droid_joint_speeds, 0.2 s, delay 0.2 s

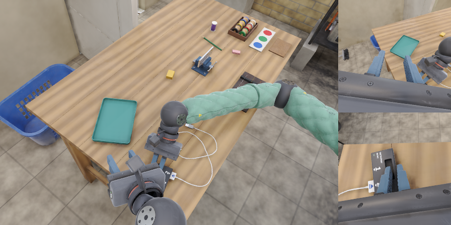R joints 66 32 -69 108 -79 70 -43, 671 78 829, -25 63 -74, 93 36 0, 13. L joints 74 59 -59 138 43 -73 -134, 692 181 1066, 85 -27 -45, -40 -89 -22, 42. Torso joints 524. Camera 473 314 1614, 34 -47 -82, -73 -68 8

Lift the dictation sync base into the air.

[0.00, 0.00, 0.00, 0.00, 0.00, 0.00, 0.00, 1.00, 0.00, 0.00, 0.00, 0.00, 0.00, 0.00, 0.00, 0.62, 0.000]
